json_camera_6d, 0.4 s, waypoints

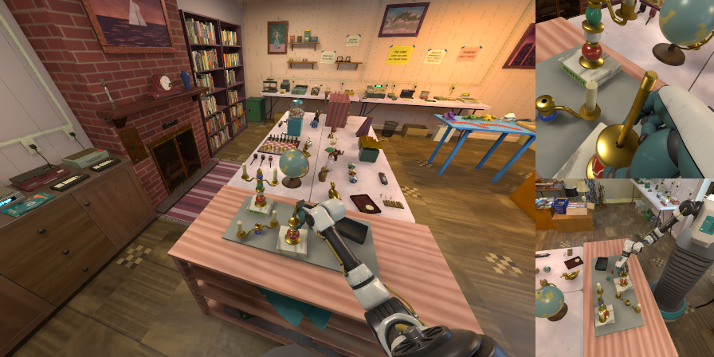R 121 190 787, -40 75 52, -4 -58 81, 30, tips 15 14 124, 15 74 126, 6 44 67, -10 40 59, -21 40 54. Base. Camera 1556, 0 -81 -58
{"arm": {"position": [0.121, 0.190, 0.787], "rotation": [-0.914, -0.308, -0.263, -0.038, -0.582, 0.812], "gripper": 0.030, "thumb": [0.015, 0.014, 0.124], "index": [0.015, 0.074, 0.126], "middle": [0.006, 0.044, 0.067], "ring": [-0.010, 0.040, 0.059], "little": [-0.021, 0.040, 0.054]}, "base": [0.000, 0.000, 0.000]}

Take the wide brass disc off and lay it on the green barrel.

{"arm": {"position": [0.121, 0.129, 0.744], "rotation": [-0.914, -0.309, -0.262, -0.037, -0.581, 0.813], "gripper": 0.015, "thumb": [0.016, 0.033, 0.122], "index": [0.017, 0.056, 0.121], "middle": [0.006, 0.044, 0.064], "ring": [-0.010, 0.041, 0.058], "little": [-0.021, 0.040, 0.053]}, "base": [0.000, 0.000, 0.000]}
